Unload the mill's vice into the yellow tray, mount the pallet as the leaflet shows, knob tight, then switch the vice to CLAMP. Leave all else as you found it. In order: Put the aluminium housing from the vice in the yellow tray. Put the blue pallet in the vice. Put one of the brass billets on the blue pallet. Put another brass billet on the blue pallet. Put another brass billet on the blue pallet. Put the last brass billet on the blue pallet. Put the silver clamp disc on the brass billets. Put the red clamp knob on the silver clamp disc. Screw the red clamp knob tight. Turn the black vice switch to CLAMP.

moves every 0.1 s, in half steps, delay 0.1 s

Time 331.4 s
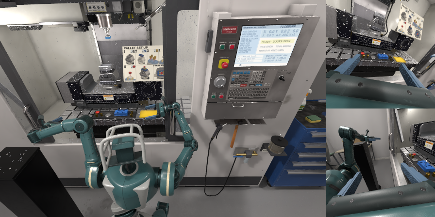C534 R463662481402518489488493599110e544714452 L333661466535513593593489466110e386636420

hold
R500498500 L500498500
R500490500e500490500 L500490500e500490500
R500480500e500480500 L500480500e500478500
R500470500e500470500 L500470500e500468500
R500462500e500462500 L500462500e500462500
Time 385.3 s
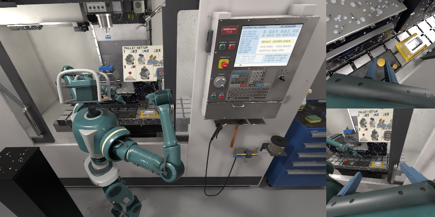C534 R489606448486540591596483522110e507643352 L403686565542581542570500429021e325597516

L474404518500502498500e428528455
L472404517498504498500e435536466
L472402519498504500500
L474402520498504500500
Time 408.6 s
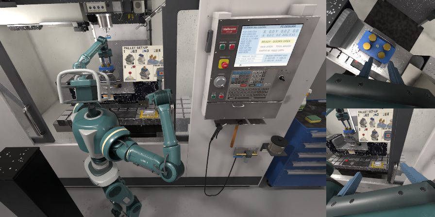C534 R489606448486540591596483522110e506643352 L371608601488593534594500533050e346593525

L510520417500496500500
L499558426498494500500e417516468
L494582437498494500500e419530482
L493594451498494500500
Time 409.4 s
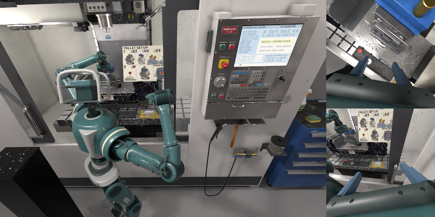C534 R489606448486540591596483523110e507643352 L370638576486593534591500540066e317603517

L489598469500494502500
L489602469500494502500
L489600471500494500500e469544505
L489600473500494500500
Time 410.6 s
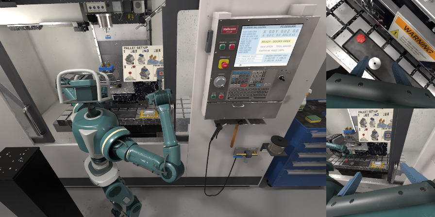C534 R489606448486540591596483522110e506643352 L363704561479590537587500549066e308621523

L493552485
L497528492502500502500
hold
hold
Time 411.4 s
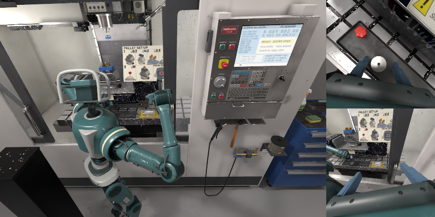C534 R489606448486540591596483522110e506643352 L362714559478589539587500549066e310627528

L498536496
L500522498
hold
hold
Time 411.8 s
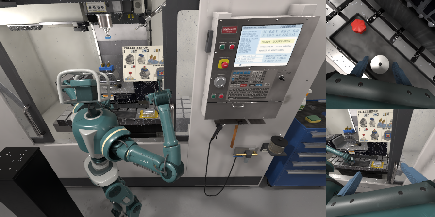C534 R489606448486540591596483522110e506643352 L362719558478589539587500549066e310631530

L500498500500500500460
L500498500500500500460
L500500500500500500460
L500500500500500500460
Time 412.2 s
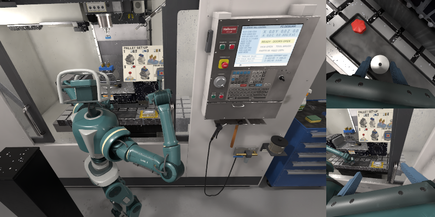C534 R489606448486540591596483522110e506643352 L362719558478589539587500549052e310630530

L500500500500500500490
L500500500500500500490
L500500500500500500490
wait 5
L500478500
L502452502
L505428515
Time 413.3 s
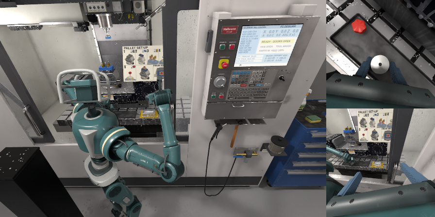C534 R489606448486540591596483522110e506643352 L362716558478589539587500549051e310627528

L507416527498498498500
L507408531496500498500
L505404527498502498500
L506398521500506498500
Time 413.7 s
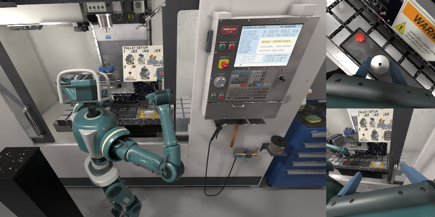C534 R489606448486540591596483522110e506643352 L363698564478590538587500549051e308620521

L505396513500510498500
L503394508498512500500
L501396510500514500500
L499398514500516500500
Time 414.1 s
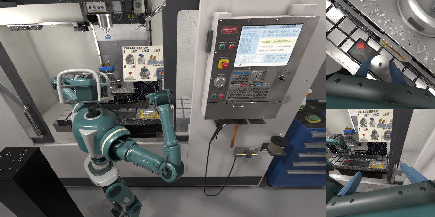C534 R489606448486540591596483522110e506643352 L363676566482590539590500543051e305615514

L498398518500516500500
L498400524500516500500
L497400528502518500500
L497400530502518500500
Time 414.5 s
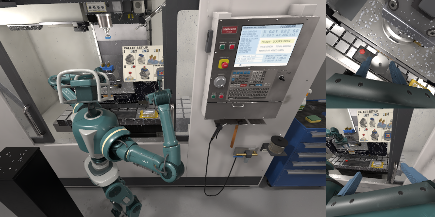C534 R489606448486540591596483522110e506643352 L363654571486590541595500531051e306612511

L499402532502518500500
L498402538502518500500
L498404540502520500500
L498406544502518500500
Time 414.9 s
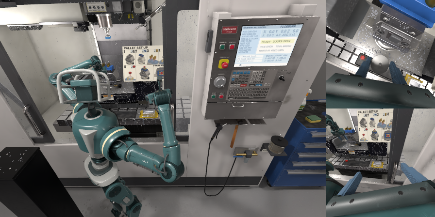C534 R489606448486540591596483522110e506643352 L362633578492590543598500518051e311606512

L497408550504518498500
L496412558504518498500
L498422564504516500500
L499436576502512500500
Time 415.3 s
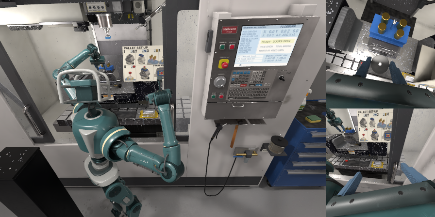C534 R489606448486540591596483522110e506643352 L362614589498590544600500505051e321599516

L500452584502510500500
L500474584
L499492576504502500500
L498504560
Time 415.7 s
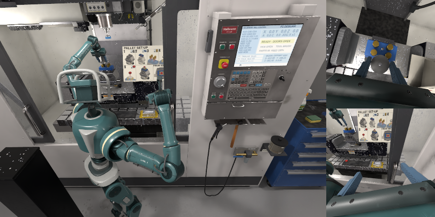C534 R489606448486540591596483522110e506643352 L362606606501590544600500499051e337596525

L498508544
L500506522
L499502508
hold
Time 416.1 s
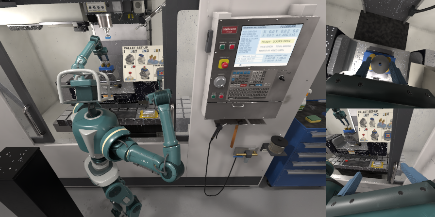C534 R489606448486540591596483522110e506643352 L362607614501589545600500499051e342597529

hold
hold
hold
L500508498
L502516498
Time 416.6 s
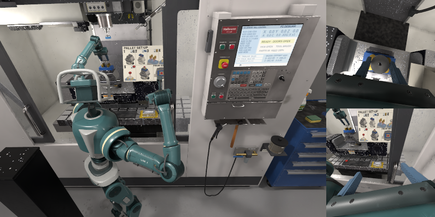C534 R489606448486540591596483522110e506643352 L362607615501589545600500499051e341597528

L502518498
L500516498
L500518500
L500516500
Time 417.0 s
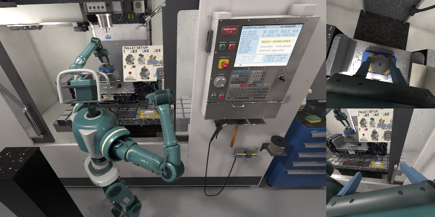C534 R489606448486540591596483522110e506643352 L362611614501589546600500499051e338599528

hold
hold
L498508500
hold
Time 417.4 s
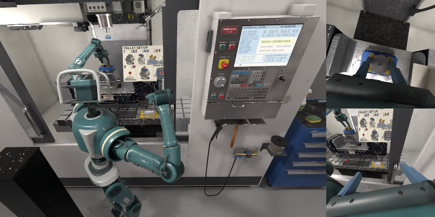C534 R489606448486540591596483522110e506643352 L362612614501589546600500499051e337599527

hold
L500508500498500500514
L500508500498500500509
hold
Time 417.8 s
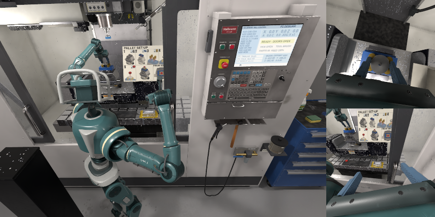C534 R489606448486540591596483522110e506643352 L362613614500589546600500498055e337599527

hold
L500496498
L499478490
L500460476
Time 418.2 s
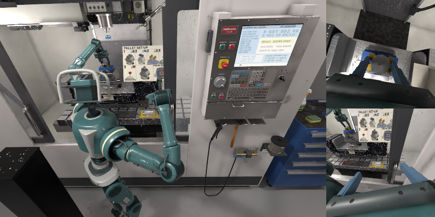C534 R489606448486540591596483522110e506643352 L362613614501589546600500498060e337598527

L500460442
L498472413500498500483
L487500402500494500500
L481532408500490500500
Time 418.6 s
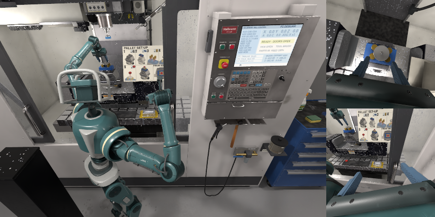C534 R489606448486540591596483523110e506643352 L362605600500589546600500499051e327596518

L475562421500486500500e413544462
L472580435502484500500
L469590447502482500500
L468594455502482500500
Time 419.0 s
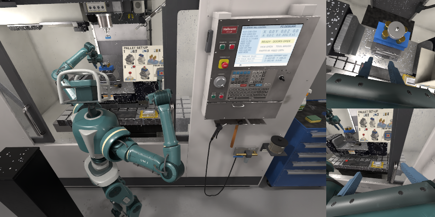C534 R489606448486540591596483523110e507643352 L356618584496587549600500509043e309607510

L467598463502482502500
L467600467502482502500
L469598471502482502500
L468598473502482500500
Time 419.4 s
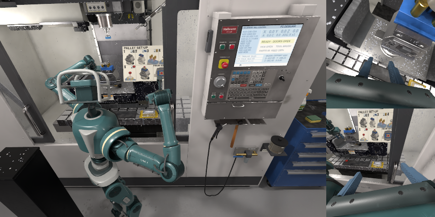C534 R489606448486540591596483523110e507643352 L349639577489586550597500522043e299619505

L468600475504482502500
L470600477504482502500
L472600479504482502500
L472600481504482502500
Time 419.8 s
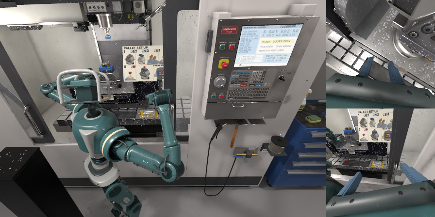C534 R489606448486540591596483523110e507643352 L343661572481584551594500535043e294622496

L473602485504482502500
L473604489502482502500
L476602494502484502500
L480602496502484502500
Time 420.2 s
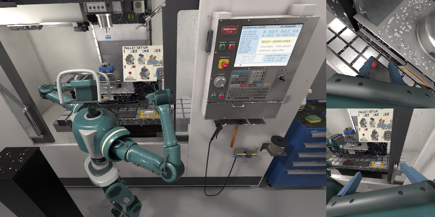C534 R489606448486540591596483522110e507643352 L337683569474583550588500547043e294623496

L484604496504486502500
L486600499504490504500
L490582499502492502500
L494558499
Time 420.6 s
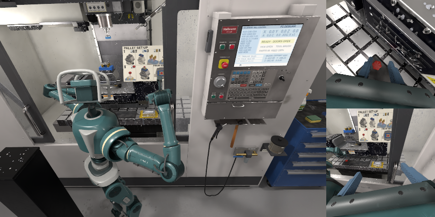C534 R489606448486540591596483522110e507643352 L334705569468581549584500555043e296626506

L498530500500498500500
L498508500
hold
hold
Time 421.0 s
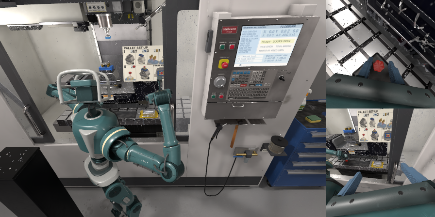C534 R489606448486540591596483522110e507643352 L334710569467581549583500556043e296627508

L502516498
L502534496
L500540496
L500536498
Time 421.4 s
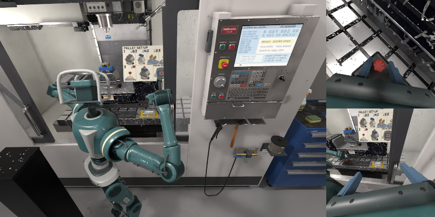C534 R489606448486540591596483522110e507643352 L334715568467581549583500556043e297629511

L500522498
hold
L500500500
L500498500500500500460
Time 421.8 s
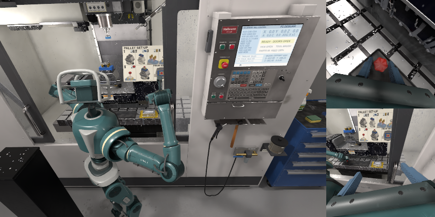C534 R489606448486540591596483522110e507643352 L334719568467581549583500556043e298630512

L500500500500500500460
L500500500500500500460
L500500500500500500464
hold
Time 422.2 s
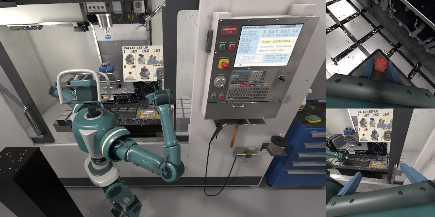C534 R489606448486540591596483522110e507643352 L334719568467581549583500556035e298630512

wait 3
L500476500
L502450500
L506426501
L508412501
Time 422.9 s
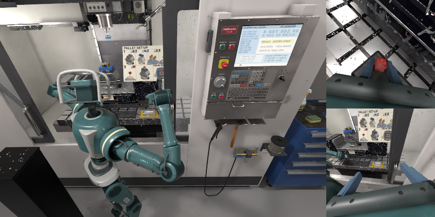C534 R489606448486540591596483522110e507643352 L334709568467581549583500556035e296627508

L512402501500502500500e488486459
L514398501
L518396504500502500500
L522396506500504500500
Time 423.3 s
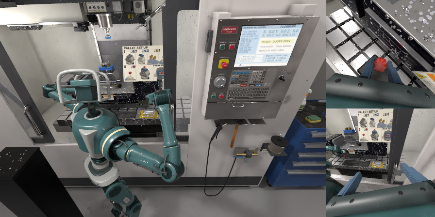C534 R489606448486540591596483522110e506643352 L337688568468581549584500555035e294624500

L523396508500504500500
L525400510500504500500
L529400515500504500500
L528400519500504500500
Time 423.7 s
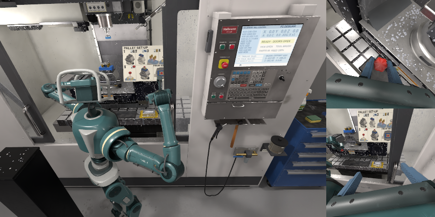C534 R489606448486540591596483522110e506643352 L342665570469581550585500552035e295623502

L530400521500504500500e525472531
L532402523500504500500e536444520
L534402527502504500500e543432512
L535402531502504500500e545440516
